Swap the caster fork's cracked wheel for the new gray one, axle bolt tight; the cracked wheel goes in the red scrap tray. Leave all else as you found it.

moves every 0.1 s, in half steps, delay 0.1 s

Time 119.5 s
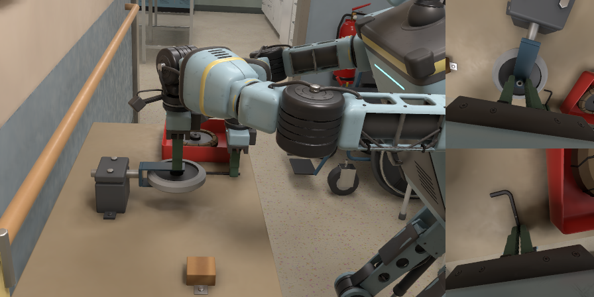C525 R516646518500600500493500600006e537596593 L484622482500600500482500598022e539570428

L500500500501396502500e501498497
L500500500501394502500
L500500500500394500500
L500502500500396500500e499500503
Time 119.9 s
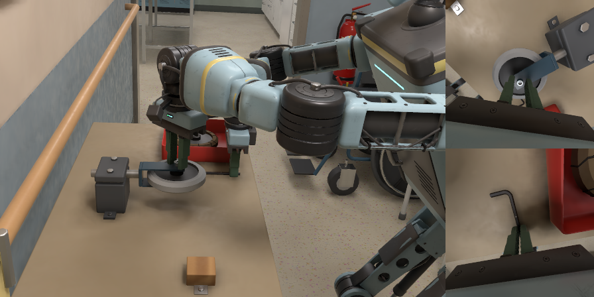C525 R516646518500600500493500600006e537596593 L484622482500600500418500558022e539570428

L498500501500396500500
L500500500500396500500
L500500500501398502500e501498497
L500500500501398502500
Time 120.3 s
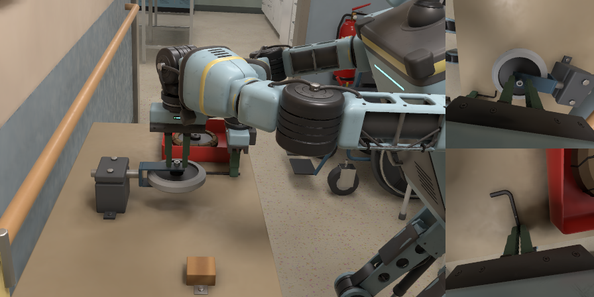C525 R516646518500600500493500600006e537596593 L484622482500600500401500484022e539570428

L500500500502396499500
L500502500502394499500e500498500
L500500500501396502500
L500500500501396502500
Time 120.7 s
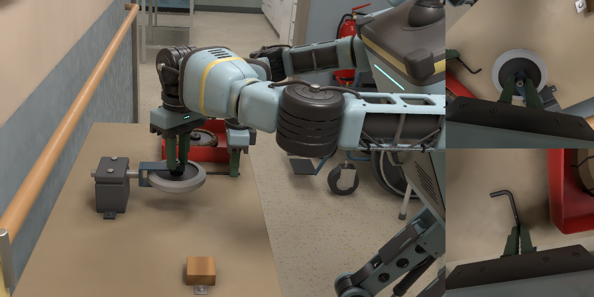C525 R516646518500600500493500600006e537596593 L484622482500600500440500420022e539570428

L500500500500396500500
L500500500500396500500e501496502
L500500500500396500500
L500500500503396501500
